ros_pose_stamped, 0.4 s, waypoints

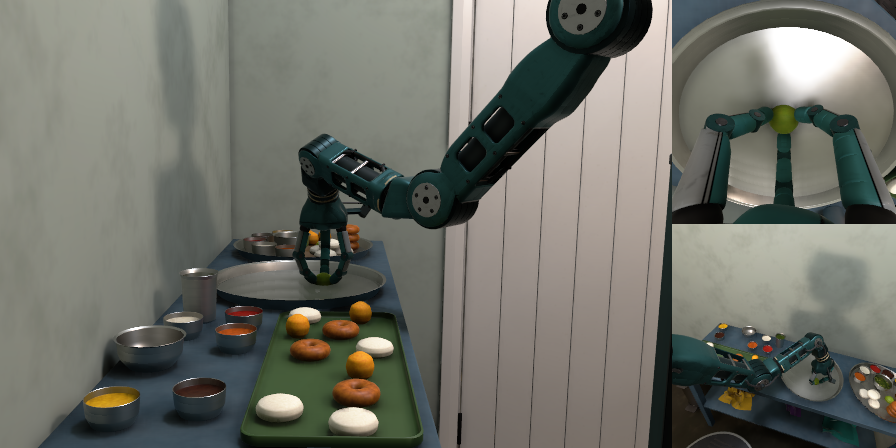R 468 -367 22, 0 0 -100, -3 100 0, 30, tips 0 -24 152, 20 12 153, -20 12 153. Base. Camera 343 953 323, 8 -99 -15, -100 -8 1
pose: {position: {x: 0.4678, y: -0.3670, z: 0.0224}, orientation: {x: 0.014, y: -1.000, z: 0.000, w: 0.002}}
gripper: {position: 0.0301}
thumb: {thumb_x: 0.0000, thumb_y: -0.0237, thumb_z: 0.1525}
index: {index_x: 0.0200, index_y: 0.0116, index_z: 0.1527}
middle: {middle_x: -0.0201, middle_y: 0.0116, middle_z: 0.1527}
base: {forward: 0.0000, left: 0.0000, turn_left: 0.000}

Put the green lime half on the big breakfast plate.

pose: {position: {x: 0.4676, y: -0.3672, z: 0.0235}, orientation: {x: 0.015, y: -1.000, z: 0.001, w: 0.002}}
gripper: {position: 0.0348}
thumb: {thumb_x: 0.0000, thumb_y: -0.0266, thumb_z: 0.1525}
index: {index_x: 0.0223, index_y: 0.0130, index_z: 0.1533}
middle: {middle_x: -0.0214, middle_y: 0.0122, middle_z: 0.1529}
base: {forward: -0.0002, left: 0.0000, turn_left: 0.000}
